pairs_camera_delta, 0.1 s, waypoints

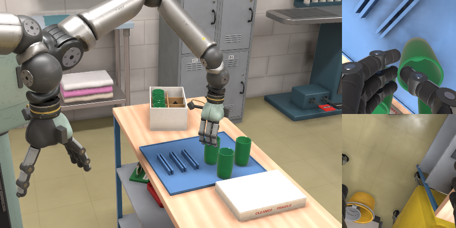R -255 130 893, -3 90 44, 66 -31 69, 126, tips 0 -75 145, 23 74 147, 0 74 147, -23 74 147. L 139 94 1457, -7 94 35, 43 -28 86, 0, tips 0 10 145, 23 -8 147, 0 -7 147, -23 -8 147. Base. Camera 1569, 3 -90 -44

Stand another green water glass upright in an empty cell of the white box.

R: position x=+0 y=+0 z=+0 rotation rx=+0.0 ry=+0.0 rz=-0.1 | L: position x=+0 y=-35 z=-13 grip=+1 thumb thumb_x=+0 thumb_y=-24 thumb_z=-13 index index_x=+0 index_y=+12 index_z=-6 middle middle_x=+0 middle_y=+13 middle_z=-6 ring ring_x=+0 ring_y=+11 ring_z=-5 | base forward=+0 left=+0 turn_left=+0.0
